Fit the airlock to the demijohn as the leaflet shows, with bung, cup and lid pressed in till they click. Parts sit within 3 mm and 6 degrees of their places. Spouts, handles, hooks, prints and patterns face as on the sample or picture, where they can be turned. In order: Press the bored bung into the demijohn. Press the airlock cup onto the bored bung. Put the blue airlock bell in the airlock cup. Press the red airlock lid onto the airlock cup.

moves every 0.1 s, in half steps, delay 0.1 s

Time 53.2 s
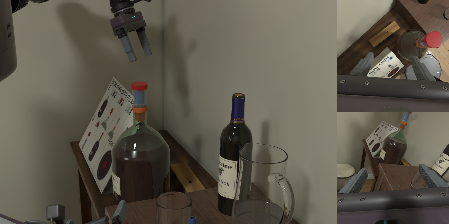C519 R464625457511507599591459493110e397571390 L480572584535592483456500410080e396524634

hold
hold
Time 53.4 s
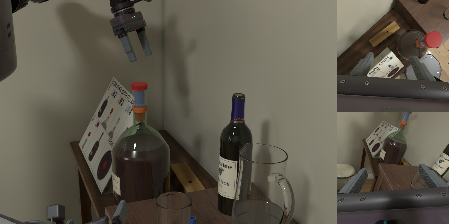C519 R464625457510507599591459493110e397571390 L480572584535592483456500410080e396524634

done
